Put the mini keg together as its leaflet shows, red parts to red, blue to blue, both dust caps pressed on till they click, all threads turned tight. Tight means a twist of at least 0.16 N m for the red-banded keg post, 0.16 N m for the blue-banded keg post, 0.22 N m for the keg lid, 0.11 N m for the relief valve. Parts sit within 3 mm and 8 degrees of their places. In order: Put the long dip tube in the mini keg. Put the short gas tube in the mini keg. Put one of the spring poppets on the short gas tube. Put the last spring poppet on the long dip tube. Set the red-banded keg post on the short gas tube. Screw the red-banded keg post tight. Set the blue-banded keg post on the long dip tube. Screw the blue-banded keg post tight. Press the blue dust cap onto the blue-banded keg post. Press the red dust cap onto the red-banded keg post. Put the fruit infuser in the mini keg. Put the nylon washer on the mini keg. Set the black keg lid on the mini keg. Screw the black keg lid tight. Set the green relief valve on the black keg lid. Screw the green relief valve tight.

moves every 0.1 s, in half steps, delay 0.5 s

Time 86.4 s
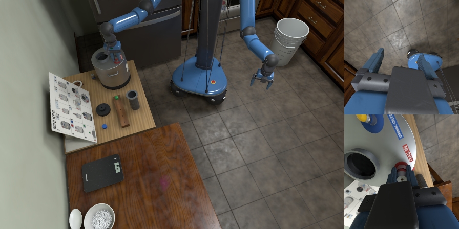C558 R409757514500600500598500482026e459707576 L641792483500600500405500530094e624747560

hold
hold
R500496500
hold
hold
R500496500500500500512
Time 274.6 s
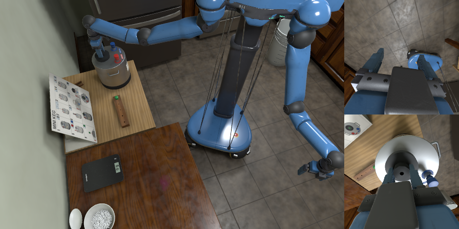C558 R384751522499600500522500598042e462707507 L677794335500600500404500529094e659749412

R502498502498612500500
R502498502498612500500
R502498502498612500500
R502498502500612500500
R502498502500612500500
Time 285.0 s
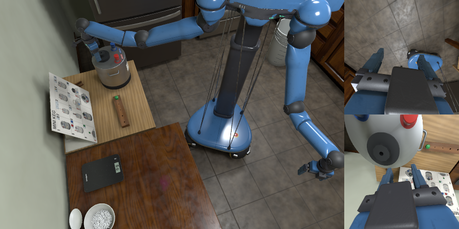C558 R383746500498600503572504430040e461708495 L677794335500600500404500529094e659749412

R552584449497428495500
R546592464497428493500
R535600481495438493500
R523596491495454493500
R512586498497472495500
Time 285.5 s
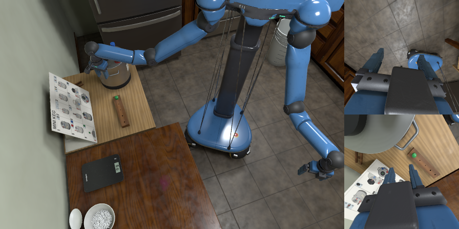C558 R394764479495600505598505482040e473728484 L677794335500600500404500529094e659749412

R506570499498486498500
R504554501498494500500
R502534500
hold
hold
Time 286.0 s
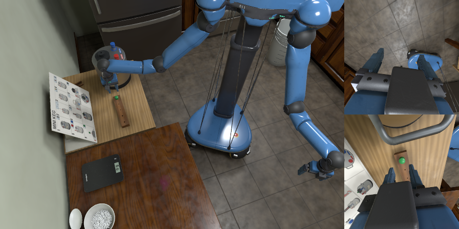C558 R403790473500600500595500532040e482738483 L677794335500600500404500529094e659749412

hold
R500500500
R498508500
R496522499
R496530499
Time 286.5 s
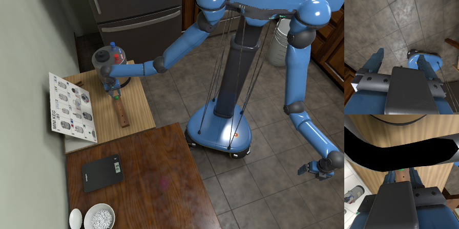C558 R403798473500600500594500535040e483739484 L677794335500600500404500529094e659749412

R498530500
R500520500
hold
R500500500
hold
hold
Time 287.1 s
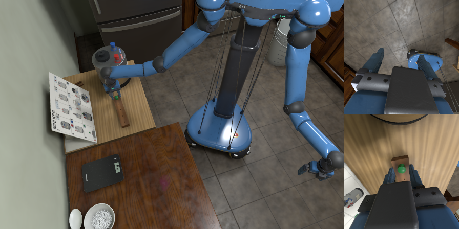C558 R403804473500600500594500535040e481738484 L677794335500600500404500529094e659749412

R500500500500500500460
hold
hold
hold
hold
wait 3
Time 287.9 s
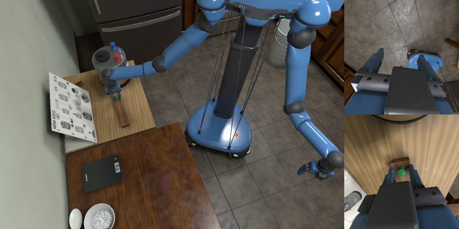C558 R403805473500600500594500535037e481737483 L677794335500600500404500529094e659749412

R500488500
R500466500
R500442500500496500500
R498422500500490500500
R496408499500474500500
R490398501500452500500
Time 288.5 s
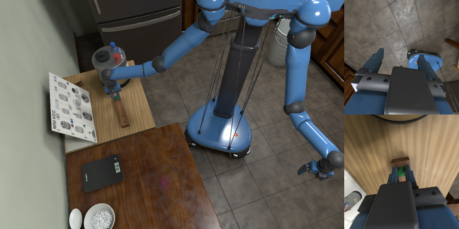C558 R403804473500600500594500535022e482738483 L677794335500600500404500529094e659749412

R484404502500430500500
R479422505500414500500
R475440508502408500500
R474452514502406502500
R473458522502406502500
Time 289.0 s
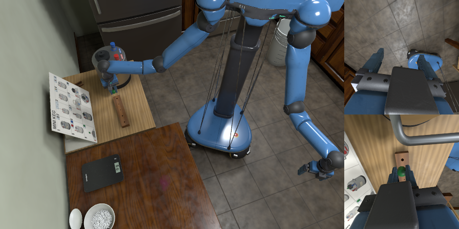C558 R401782473499600499584501554022e480736483 L677794335500600500404500529094e659749412

R470458528504406503500
R466454538506406503500
R465452547508406503500
R464450553508406503500
R465448560508406501500
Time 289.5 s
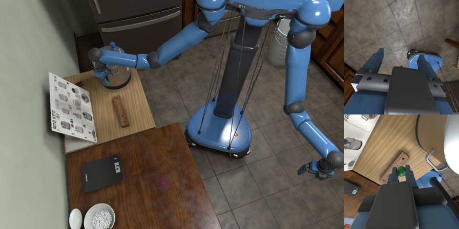C558 R395766476498600499514501599022e473728484 L677794335500600500404500529094e659749412

R469448564508406501500
R474450567508406499500
R480456566508406497500
R487462563507406497500
R495470560505406495500
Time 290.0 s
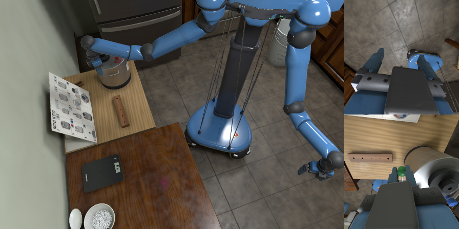C558 R385753489495600503431495572022e465716490 L677794335500600500404500529094e659749412

R502478555503406494500
R507486551503406494500
R511490548501408494500
R514496540499414494500
R515502535499424494500
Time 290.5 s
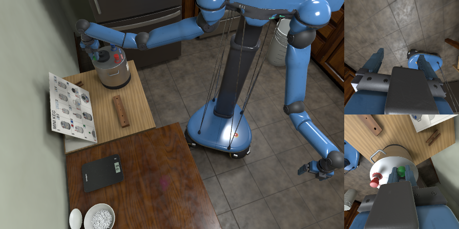C558 R380741507495600504401495490022e460705498 L677794335500600500404500529094e659749412

R514510526499440496500
R512516518499456496500
R506516511498472498500
hold
R502500500500498500500
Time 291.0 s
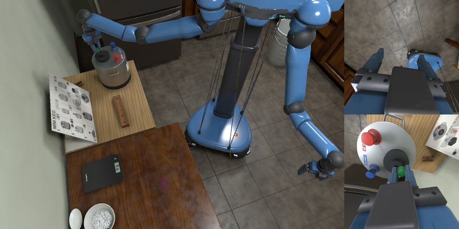C558 R383740519498600501440500420022e460702506 L677794335500600500404500529094e659749412

hold
R500498500
hold
hold
R500502500
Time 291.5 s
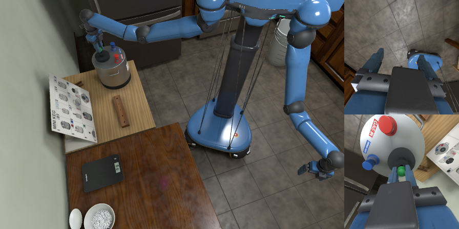C558 R385742522500600500460500408022e461704508 L677794335500600500404500529094e659749412

R500506500
R500508502
R500508502
R500510500
R500510500
R500508500
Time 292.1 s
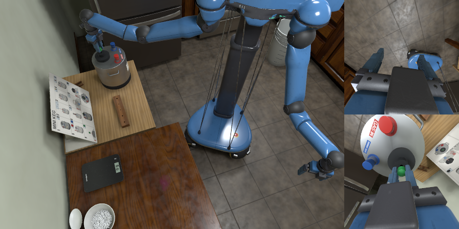C558 R384743522500600500460500409022e461704508 L677794335500600500404500529094e659749412

R500508500
R500506500
R500500500
hold
hold
